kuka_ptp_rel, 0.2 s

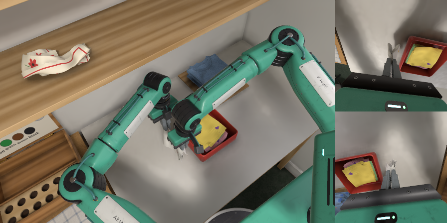R joints 107 11 -101 107 101 -76 92, 462 65 164, 4 4 -100, -4 100 4, 4. L joints 89 25 -83 92 99 -103 -107, 565 73 171, -19 3 -98, 5 -100 -4, 4. Torso joints 549. Base. Camera 134 279 938, 52 -26 -81, -53 -84 -7

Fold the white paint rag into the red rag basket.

R: PTP_REL {A1 -0.36, A2 3.21, A3 -0.58, A4 2.70, A5 -1.29, A6 1.09, A7 -0.31}
R: GRIP(0.0)
L: PTP_REL {A1 0.47, A2 -2.84, A3 -1.28, A4 -1.77, A5 -0.01, A6 0.36, A7 1.03}
L: GRIP(0.0)
SET_torso({t1 1.1})
